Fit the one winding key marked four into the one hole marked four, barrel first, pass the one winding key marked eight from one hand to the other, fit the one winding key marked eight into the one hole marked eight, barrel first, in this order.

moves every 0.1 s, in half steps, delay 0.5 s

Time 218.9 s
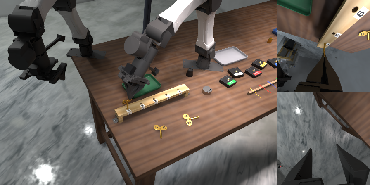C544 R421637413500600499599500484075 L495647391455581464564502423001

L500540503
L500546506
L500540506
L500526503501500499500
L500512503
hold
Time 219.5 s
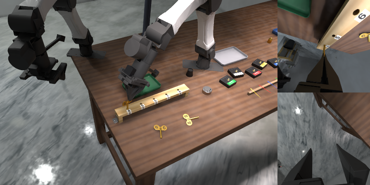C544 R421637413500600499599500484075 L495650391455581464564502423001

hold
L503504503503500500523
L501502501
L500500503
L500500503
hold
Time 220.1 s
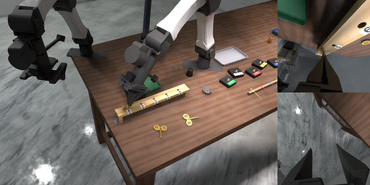C544 R421637413500600499599500484075 L494655392454581464564502423001

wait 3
L501476499500500500500
L507452496499502499500
L536438495503508495500
L571438493506514489500
L600454491509520484500
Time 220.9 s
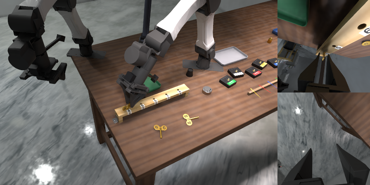C544 R421637413500600499599500484075 L494656392454581464564502423024

L615472491512522481500
L621490494512524481500
L622502496512524481500
L618520494512524481500
L615536494514524482500
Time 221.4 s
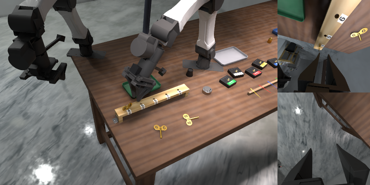C544 R421637413500600499599500484075 L500646391456583467561501421024

L609552493512522484500
L602562492512522484500
L590564492509520486500
L577560496509516489500
L555548499506510492500
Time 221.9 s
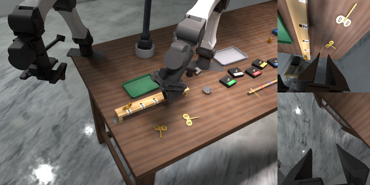C544 R421637413500600499599500484075 L528644389466592483545501411024

L537536499505508493500
L520520498
hold
hold
L500502500
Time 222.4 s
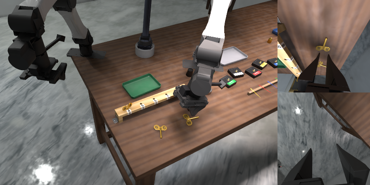C544 R421637413500600499599500484075 L552659387476597497530504405024

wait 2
L490510507503504503500
L482520513504506507500
L485524511
L491524505
L497516500
hold
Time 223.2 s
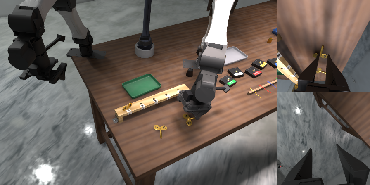C544 R421637413500600499599500484075 L556662387478598499527505404024

hold
L499502501501500501476
hold
hold
L499502501
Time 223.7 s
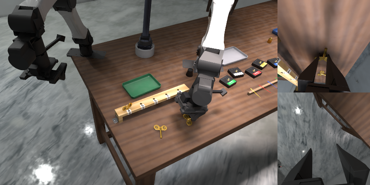C544 R421637413500600499599500484075 L553666388475597501525507403024

hold
hold
R500500500500500500460 L499478501
R503498500499500499460 L490456504501498504500
R523494501498500491461 L462442515501494516500
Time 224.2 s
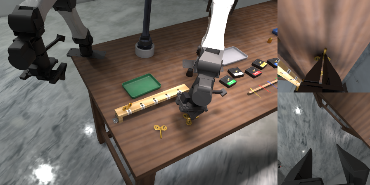C544 R421637413500600499599500484075 L553666388475597501525507403006

R549488501497498484500 L432444529501488526500
R579480499494498473500 L406448536504484534500
R602474500492496464500 L397452538504484537500
R615470499492496461500 L393454539503484540500
R619468501492496461500 L393456539503484540500
R620470500491496460500 L393456542503482540500
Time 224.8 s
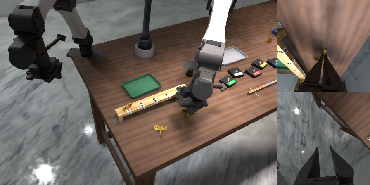C544 R424637413503600499599496484034 L549659390469595501527509404006

R623470500490496458500 L394458541503482540500
R621466497491496460500 L394462541503482540500
R615464497491496463500 L396466539505484539500
R603470499491496465500 L406472536504486534500
R589480501493496471500 L418478531503488530500
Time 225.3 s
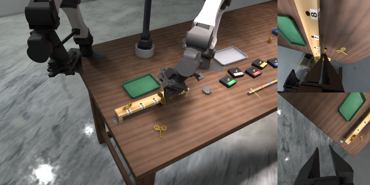C544 R448631413532595493594468489034 L525648399442581497534521408006

R565496501497498481500 L436484525502490523500
R543510497499500490500 L454490517502492517500
R523512498 L474494510
hold
hold
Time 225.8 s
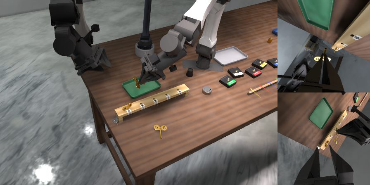C544 R475623412559580488580440495034 L502640408421561490538535414006

L499498499
hold
hold
R515502505497498497500
R529506512493496495500
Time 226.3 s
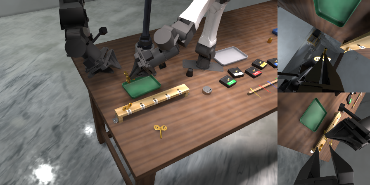C544 R482625412564576487576435496034 L494639411416553488538540416006

R535514509 L499498499499498501500
R532524503
R526526499
R519522497
R511514498
hold
R501504499
hold
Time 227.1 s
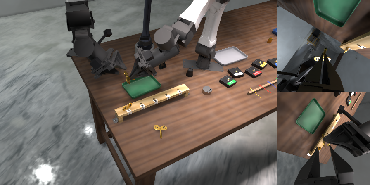C544 R487627414566574486575434499034 L494639411416553487538540416006

hold
hold
R500500500500500500466
hold
hold
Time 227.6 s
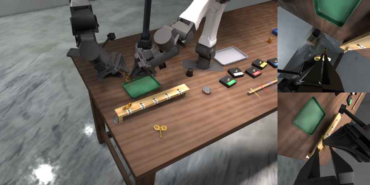C544 R491630413566574486575433500034 L494639411416553487538540416006

hold
hold
hold
hold
hold
L499496499499500501518
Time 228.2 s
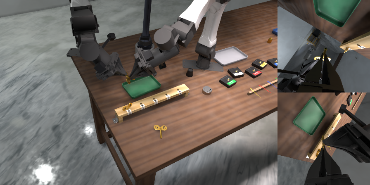C544 R491630413566574486575433500001 L494639411416553487538540416006

hold
L499498499
hold
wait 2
L517488504
R504502499499498501500 L539480505500498500500
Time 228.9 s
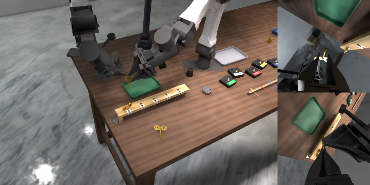C544 R491630413566574486575433500001 L494639411416553487538540416024

R521502503491494505500 L568482495503490497500
R544502507481490512500 L586490479506480495500
R570506510469482517500 L600500465508470491500
R590510511462476523500 L606504456508464491500
R597512513456474526500 L609508451509462489500
R599510511455472527500 L609508451509462489500
R603510513453472529500 L609508451509462489500
R604508512453472529500 L610506452509462489500
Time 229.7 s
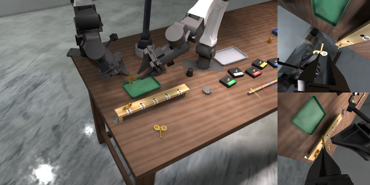C544 R494630414564575484577436506001 L505636409418554482544540419024

R603508513455472527500 L609506454509462489500
R600508513456472526500 L607506452508462491500
R589508512461474522500 L596506457508466491500
R574508511466478519500 L581506465505472490500
R551512509477486513500 L562506474505480493500
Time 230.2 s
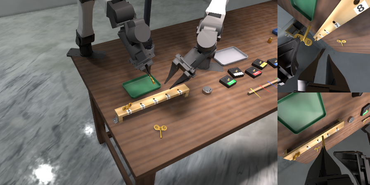C544 R516633416552580470583461540001 L529637398431562462569540440024

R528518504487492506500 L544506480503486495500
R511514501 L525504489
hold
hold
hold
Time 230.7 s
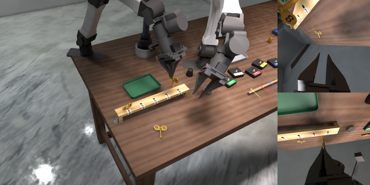C544 R536635419545577455577492563001 L551639388448569450585537463024

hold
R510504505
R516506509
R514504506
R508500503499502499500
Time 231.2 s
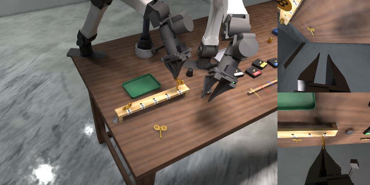C544 R541638420544575451574501567001 L558639385455571447589535471024

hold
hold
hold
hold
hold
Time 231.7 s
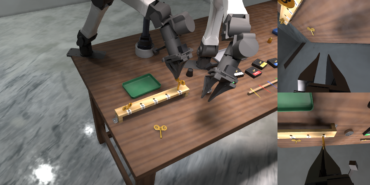C544 R543639422543576451574501567001 L558639385455571447589535471024

R504498502
R505498506499500499500
hold
R501498501
hold
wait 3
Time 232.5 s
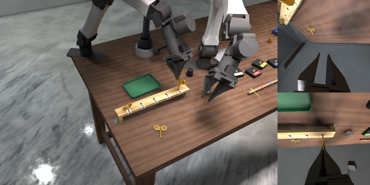C544 R543639422543575451574501567001 L558639385455571447589535471024

hold
R500500497
R497504494
R499508496
R500510497
R500506497
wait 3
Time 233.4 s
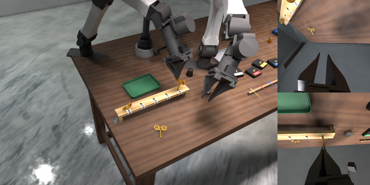C544 R543640422543575451574501567001 L558639385455571447589535471024

R501516499500500497500
R501534499504500496500
R503540500
R504538502504502496500
R501526501
hold
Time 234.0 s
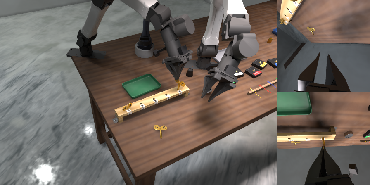C544 R543642422543575450574501567001 L558639385455571447589535471024

hold
hold
R501502501501498499523
R501498501
hold
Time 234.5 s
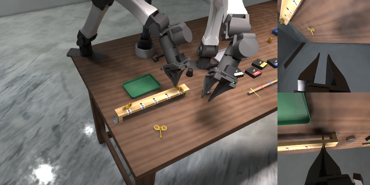C544 R543649422544576452575498566001 L558639385455571447589535471024

R501498501500500500500
hold
hold
hold
hold
R499480499
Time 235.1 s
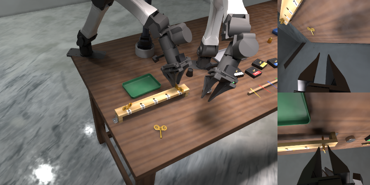C544 R543649423545576452575498567024 L558639385455571447589535471024

R497458500
R493438507499502501500
R487430512
R482430516
R483436520
R485450519
R488462513
R493478507
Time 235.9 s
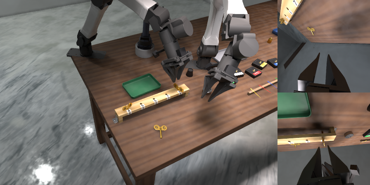C544 R543642423545576452575498566024 L558639385455571447589535471024

hold
hold
hold
hold
hold
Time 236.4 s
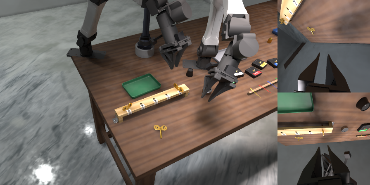C544 R539628427544576452575498566024 L558639385455571447589535471024

hold
hold
hold
hold
hold
